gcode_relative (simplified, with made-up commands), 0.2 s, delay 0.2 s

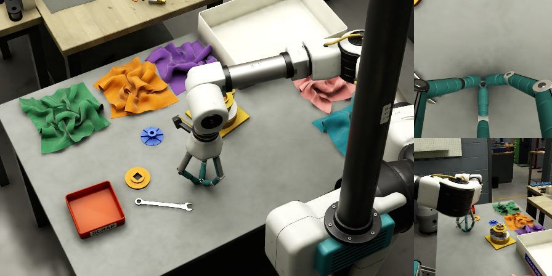R 478 22 11, 0 0 -100, -10 -100 0, 6, tips 0 -9 199, 8 5 199, -8 5 199. Base. Camera -283 482 1468, 49 -30 -82, -45 -89 6

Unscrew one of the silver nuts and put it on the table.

G91 G1 X0.0 Y0.0 Z0.0 A0.0 B0.0 C0.0 S9.6
M100 (index) 1.5 1.3 -0.8
M100 (middle) -1.6 1.3 -0.8
